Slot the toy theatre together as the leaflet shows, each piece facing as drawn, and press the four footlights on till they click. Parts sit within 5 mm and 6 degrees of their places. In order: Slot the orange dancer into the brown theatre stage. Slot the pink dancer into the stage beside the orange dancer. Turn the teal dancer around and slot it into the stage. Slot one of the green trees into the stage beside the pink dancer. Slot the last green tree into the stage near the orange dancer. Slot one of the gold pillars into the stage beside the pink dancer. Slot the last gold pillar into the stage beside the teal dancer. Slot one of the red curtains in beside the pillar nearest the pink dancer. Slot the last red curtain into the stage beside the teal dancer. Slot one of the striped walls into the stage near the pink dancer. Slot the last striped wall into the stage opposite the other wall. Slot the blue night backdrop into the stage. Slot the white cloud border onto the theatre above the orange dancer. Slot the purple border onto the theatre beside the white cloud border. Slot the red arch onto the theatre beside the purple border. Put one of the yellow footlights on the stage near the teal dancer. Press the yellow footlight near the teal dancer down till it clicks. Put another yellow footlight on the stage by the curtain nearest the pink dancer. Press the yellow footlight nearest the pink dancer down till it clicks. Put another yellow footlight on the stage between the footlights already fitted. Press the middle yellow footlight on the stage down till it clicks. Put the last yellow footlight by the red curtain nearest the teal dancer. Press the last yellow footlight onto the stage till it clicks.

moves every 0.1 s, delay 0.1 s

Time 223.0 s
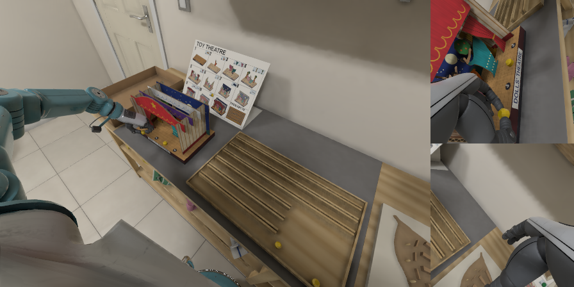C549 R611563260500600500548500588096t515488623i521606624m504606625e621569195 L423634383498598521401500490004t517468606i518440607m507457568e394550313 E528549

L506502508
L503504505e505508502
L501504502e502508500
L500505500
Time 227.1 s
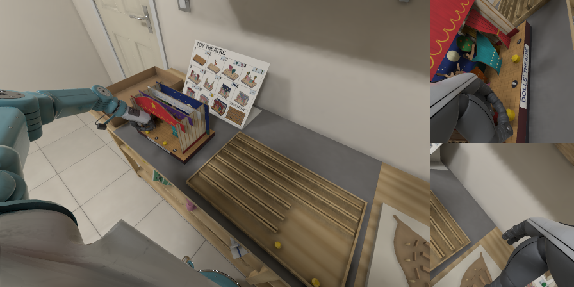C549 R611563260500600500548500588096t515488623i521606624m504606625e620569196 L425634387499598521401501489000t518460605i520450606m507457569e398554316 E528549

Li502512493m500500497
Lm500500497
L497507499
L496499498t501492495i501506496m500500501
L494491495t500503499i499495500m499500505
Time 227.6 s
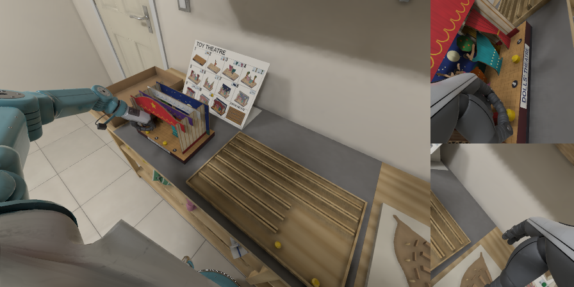C549 R611563260500600500548500588096t515488623i521606624m504606625e620569196 L425634387499598521401501489000t518460605i520450606m507457566e398554316 E528549

L488488485t500510501i498487501m499500508
L484491473t500503501i499494502
L491496465500502500500t500506502i499493502m500500504
L504498463500503500500t500508500i499492500
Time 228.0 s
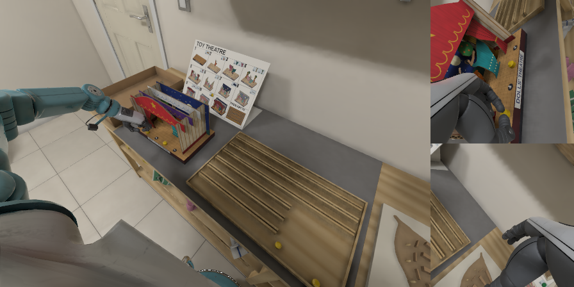C549 R611563260500600500548500588096t515488623i521606624m504606625e621569196 L420631380498598521401500490001t518465606i519441607m506457573e390549309 E528549

L521500465500504500500t499510501i498491499
L535501467500506499500i499493500
L542502468499506499500t499503500i499497500
L543502469499506500500
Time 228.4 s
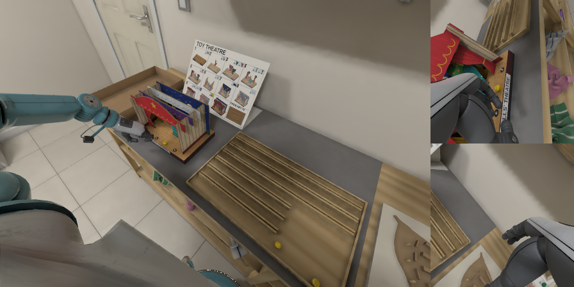C549 R611563260500600500548500588096t515488623i521606624m504606625e621569196 L428631365499598522400500496014t517474607i517433607m506457574e384544302 E528549

L543502469500506500500t500500499
L542502468500506500500
L542501468499506499500
L543501468499506499500
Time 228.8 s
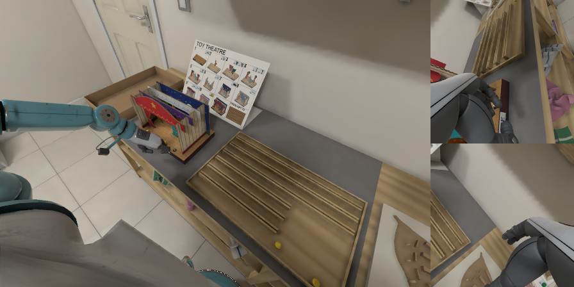C549 R611563260500600500548500588096t515488623i521606624m504606625e621569196 L446631351501598521400500505015t517474606i517432608m506457574e383544301 E528549

L543502469500506500500
L542502469500506500500
L541501469500506500500
L539501470500505500500e514511515
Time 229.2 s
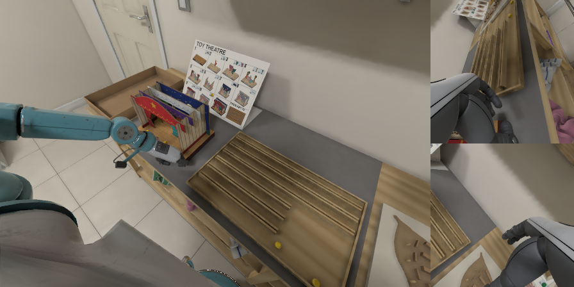C549 R611563260500600500548500588096t515488623i521606624m504606625e621569196 L465632337503598521401500514015t517474606i517431608m506457574e386547305 E528549

L532502476500504499500
L523501484500503499500
L512500491
hold
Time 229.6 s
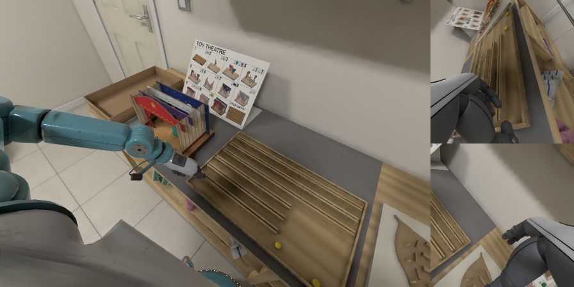C549 R611563260500600500548500588096t515488623i521606624m504606625e621568196 L479632327505598521402500520015t517474606i517431608m506457574e392551310 E528549

hold
L499501500
B499500500
B491496500
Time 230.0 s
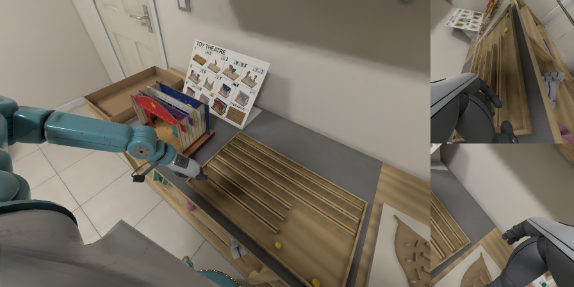C549 R611563260500600500548500588096t515488623i521606624m504606625e621568196 L480632326505598521402501520015t517474606i517431608m506457574e392552310 E528549

B478489500
B468484500
B467484500
L500500500 B475488500
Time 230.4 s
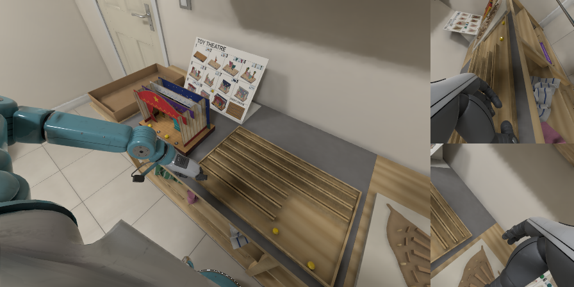C549 R611563260500600500548500588096t515488623i521606624m504606625e621568198 L480632326505598521402501520015t517474606i517431608m506457574e392552313 E528549

B489495500
hold
hold
hold
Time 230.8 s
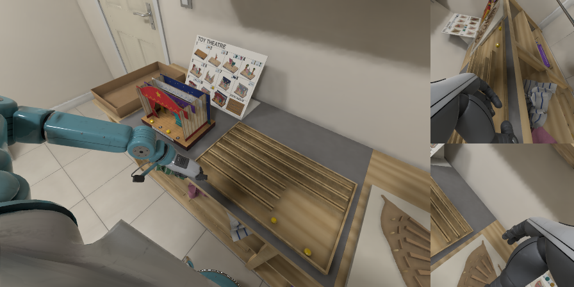C549 R611563260500600500548500588096t515488623i521606624m504606625e621568195 L480633326505598521402501520015t517474606i517431608m506457574e392552310 E528549

hold
hold
hold
L510500495500501500500
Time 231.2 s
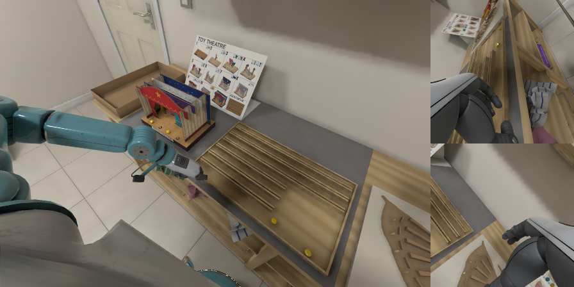C549 R611563260500600500548500588096t515488623i521606624m504606625e621568195 L480632326505598521402501520015t517474606i517431608m506457574e392552310 E528549

L521501489500503500500
L531502484500505500500
L538501481500506500500
L542501478500506500500
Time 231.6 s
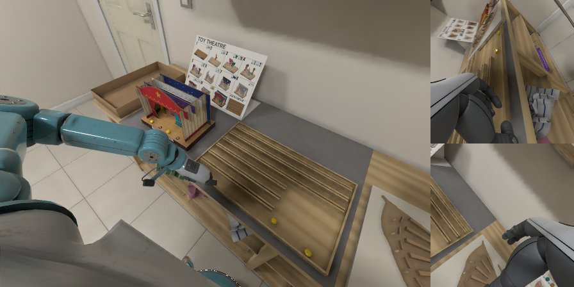C549 R611563260500600500548500588096t515488623i521606624m504606625e621568196 L490633321506598520403500525015t517474606i517431608m506457574e397556314 E528549

L543502477500506500500
L543502477500506500500
L543502478500506500500
L544501478500506500500e544517511
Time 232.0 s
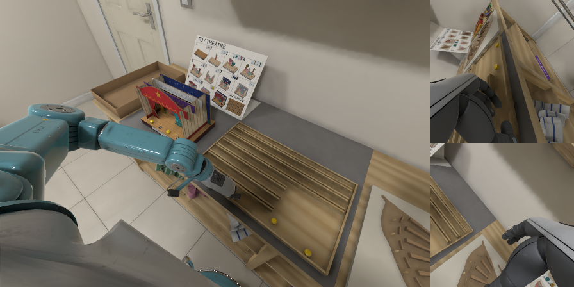C549 R611563260500600500548500588096t515488623i521606624m504606625e621568196 L508634311507598519406500534015t517474606i517431608m506457574e412566320 E528549

L544501478500506500500e546515509
L543501478500506500500e546515506
L542502477500507500500e546514502
L542502478500506499500e545511499
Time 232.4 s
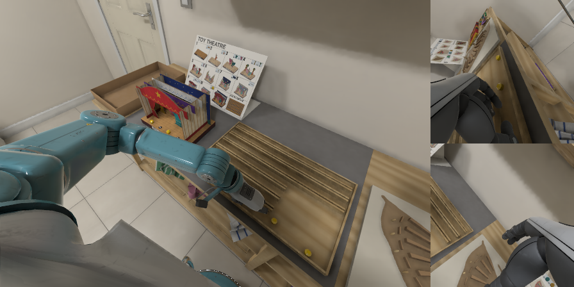C549 R611563260500600500548500588096t515488623i521606624m504606625e621568196 L527634301509598519410500543015t517474606i517431608m506457574e432574324 E528549

L539502480500506499500
L531501484500505500500
L522500488500503500500
L512500493
